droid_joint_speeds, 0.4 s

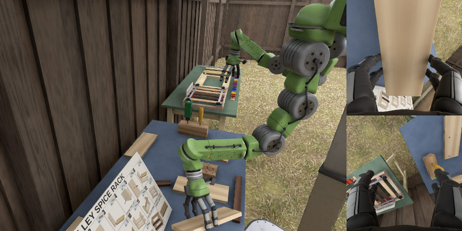R joints 5 16 73 27 120 149 23, 601 -240 365, 6 1 -100, -3 100 0, 126, tips 18 -74 147, 18 74 147, -18 74 147, -18 -74 147. L joints 55 -8 25 76 109 119 70, 176 552 82, -47 23 -85, -85 17 51, 94, tips 18 56 148, 18 -53 147, -18 -53 147, -18 56 147. Torso joints 835. Base. Camera -160 1064 790, 63 -65 -43, -71 -70 3

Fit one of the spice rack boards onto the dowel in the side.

[0.00, 0.00, 0.00, 0.00, 0.00, 0.00, 0.00, 0.00, 0.000, 0.000, 0.000, 0.000, 0.000, 0.000, 0.000, 0.000, 0.000, 0.000, 0.000, 0.000, -0.95, -0.03, 0.05, -0.29, -0.93, 0.42, -0.21, 0.38, 0.000, 0.000, 0.000, 0.000, 0.000, 0.000, 0.000, 0.000, 0.000, 0.000, 0.000, 0.000, 0.000, 0.000, 0.000, 0.000]
